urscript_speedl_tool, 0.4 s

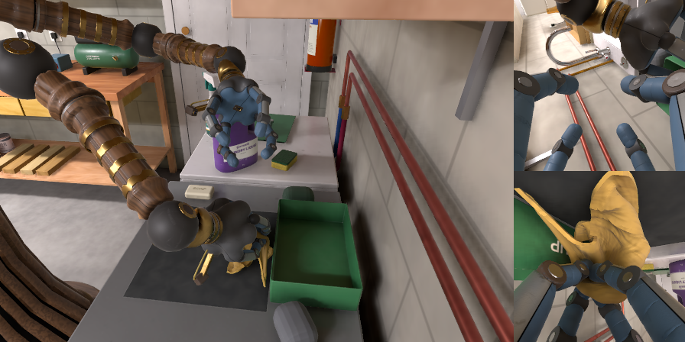R -3 524 583, 48 61 64, -28 -58 76, 6, tips 0 -23 184, 6 -12 178, -8 2 173, -14 -8 182. L -23 299 587, 16 35 -92, -56 80 21, 76, tips 0 48 179, 48 0 179, 0 -47 179, -47 0 179. Base. Camera 610, 0 52 85, 100 0 0

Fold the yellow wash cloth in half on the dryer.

speedl(in_tool([-0.002, -0.081, -0.077, 0.00, 0.00, 0.00]), a=5) # right
rq_move(254) # right
set_thumb([0.000, 0.000, 0.000]) # right
set_index([0.000, 0.000, 0.000]) # right
set_middle([0.000, 0.000, 0.000]) # right
set_ring([0.000, 0.000, 0.000]) # right
speedl(in_tool([-0.073, 0.126, -0.046, -0.23, -0.27, 0.20]), a=5) # left
rq_move(151) # left
set_thumb([0.000, 0.000, 0.000]) # left
set_index([0.000, 0.000, 0.000]) # left
set_middle([0.000, 0.000, 0.000]) # left
set_ring([0.000, 0.000, 0.000]) # left
set_base([0.000, 0.000, 0.005])
